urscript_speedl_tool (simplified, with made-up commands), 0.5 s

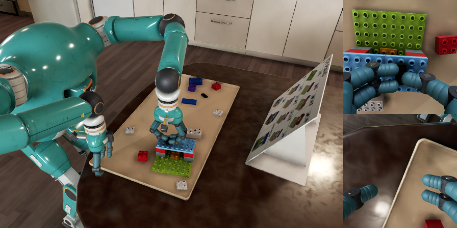R -217 679 608, 1 100 -1, 2 1 100, 58, tips 0 -38 136, 12 37 137, -12 37 137. L -9 647 682, 0 100 1, -98 0 21, 3, tips 0 11 129, 12 -10 131, -12 -9 130. Base. Camera 722, 0 62 79, 100 0 0

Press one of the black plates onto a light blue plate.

right: speedl(in_tool([0.000, 0.000, 0.000, 0.00, 0.00, 0.00]), a=5)
right: rq_move(139)
right: set_thumb([0.000, 0.000, 0.000])
right: set_index([0.000, 0.000, 0.000])
right: set_middle([0.000, 0.000, 0.000])
left: speedl(in_tool([0.005, -0.001, 0.000, 0.00, 0.01, 0.02]), a=5)
left: rq_move(255)
left: set_thumb([0.000, 0.000, 0.000])
left: set_index([0.000, 0.000, 0.000])
left: set_middle([0.000, 0.000, 0.000])
set_base([0.000, 0.000, 0.000])
